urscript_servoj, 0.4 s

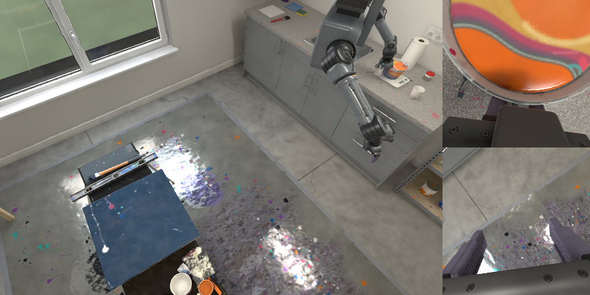R joints 62 34 -111 91 -38 -26 -84, 421 -144 224, 18 15 -97, 65 -76 0, 94. L joints 33 72 -79 60 -27 -5 124, 367 717 237, 25 25 -94, 71 -70 0, 24. Torso joints 713. Base. Camera 89 -1391 1535, -30 52 -80, 87 49 -1
servoj([1.0740, 0.6006, -1.9325, 1.5949, -0.6573, -0.4604, -1.4586]) # right
rq_move(0) # right
servoj([0.5687, 1.2634, -1.3757, 1.0438, -0.4650, -0.0798, 2.1690]) # left
rq_move(189) # left
set_torso([0.713])
set_base([0.000, 0.000, 0.0000])

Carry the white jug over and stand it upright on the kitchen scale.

servoj([1.0735, 0.5997, -1.9324, 1.5933, -0.6566, -0.4597, -1.4591]) # right
servoj([0.5447, 1.2590, -1.3772, 1.0526, -0.4086, -0.1121, 2.1756]) # left
rq_move(251) # left
set_base([0.000, 0.000, -0.0001])
